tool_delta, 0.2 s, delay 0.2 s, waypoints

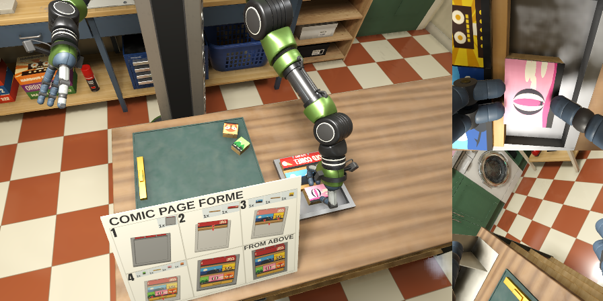R -419 537 503, -20 56 -81, -68 51 52, 126, tips 0 -75 146, 12 74 147, -12 74 147. L 311 768 373, 0 100 0, 24 0 -97, 39, tips 0 29 129, 12 -27 131, -12 -27 130. Base. Camera 794, 3 83 56, 100 -4 0

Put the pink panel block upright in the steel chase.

R500501500500500500500 L496494485499500501509t500504500i500495500m500495500 B500500500
